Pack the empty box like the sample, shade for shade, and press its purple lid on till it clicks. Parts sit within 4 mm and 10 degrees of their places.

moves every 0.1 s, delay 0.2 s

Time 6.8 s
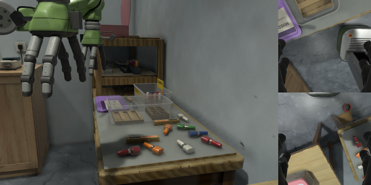C513 R461519359500600500515500599126t518426647i518574647m482574647r482426647e393474327 L457527464500600500484500401126t518574647i518426647m482426647r482574647e397484421

R499499499 L499499499
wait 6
B502500499
B511502496
B525504491
B538506486
B545507483
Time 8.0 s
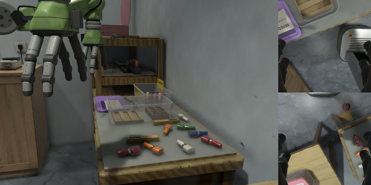C513 R462519359501600500516500599126t518426647i518574647m482574647r482426647e394474327 L460526463500600500484500401126t518574647i518426647m482426647r482574647e398484420

B546508483
R502501500 B542507485
R496499500 B532505489
B517502494
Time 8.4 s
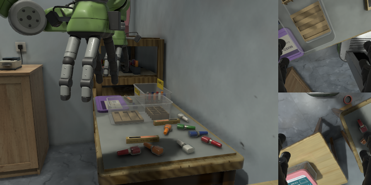C513 R483520354500600500521500598126t518426647i518574647m482574647r482426647e410474326 L485527459499600500479500402126t518574647i518426647m482426647r482574647e418484419

hold
hold
hold
hold
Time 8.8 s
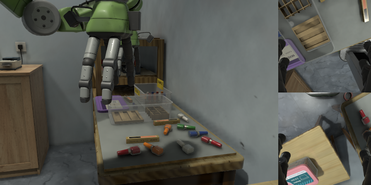C513 R488520352500600500522500598126t518426647i518574647m482574647r482426647e417474325 L492527456500600500477500403126t518574647i518426647m482426647r482574647e427484417

hold
hold
hold
hold
